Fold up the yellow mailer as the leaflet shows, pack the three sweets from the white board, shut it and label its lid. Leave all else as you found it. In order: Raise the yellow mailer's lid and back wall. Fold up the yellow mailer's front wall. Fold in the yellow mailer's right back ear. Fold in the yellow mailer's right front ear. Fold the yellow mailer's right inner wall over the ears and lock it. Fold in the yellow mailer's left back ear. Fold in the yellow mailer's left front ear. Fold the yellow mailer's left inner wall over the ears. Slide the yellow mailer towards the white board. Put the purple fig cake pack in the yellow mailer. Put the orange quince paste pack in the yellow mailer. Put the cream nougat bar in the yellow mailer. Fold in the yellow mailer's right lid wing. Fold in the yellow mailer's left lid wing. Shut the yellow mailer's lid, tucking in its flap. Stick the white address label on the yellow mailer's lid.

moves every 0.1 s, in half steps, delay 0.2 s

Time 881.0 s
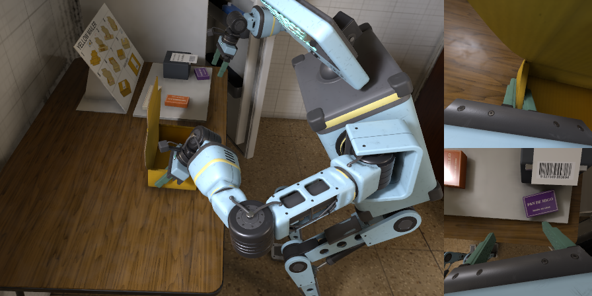C540 R505688604470595492475500597098e598638623 L465699446438579500499500600009e526656374

B510481501
B507487501
L502500499 B504493500
hold
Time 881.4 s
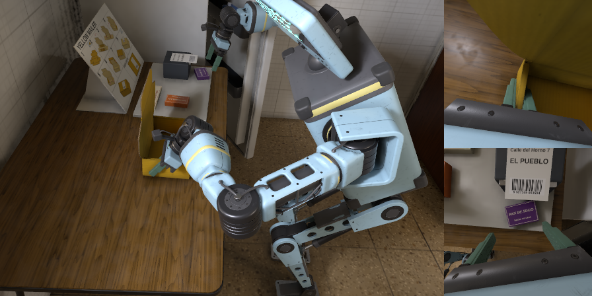C540 R499688614470595492474500597098e592638634 L459699456438579500499500600009e520656385

hold
hold
hold
hold
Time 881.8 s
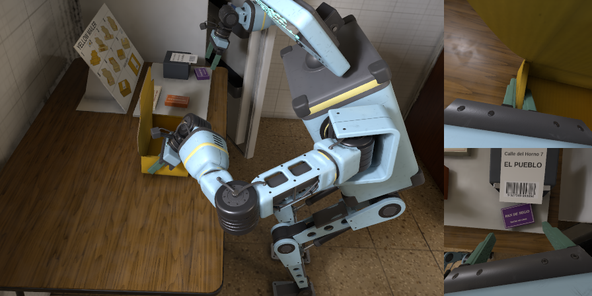C540 R498688616470595492474500597098e591638636 L458699458438579500499500600009e519656387

R486520498500498500500 L500508500500500500500
R472538497 L500514500
R468546495 L499514498
R473544496500498500500
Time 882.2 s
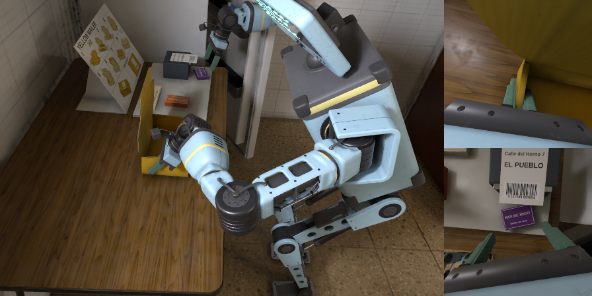C540 R496690616470595492473500596098e590638635 L458700458439579500499499600009e519656386

R479540496
R485534497
R490522497
R497508500
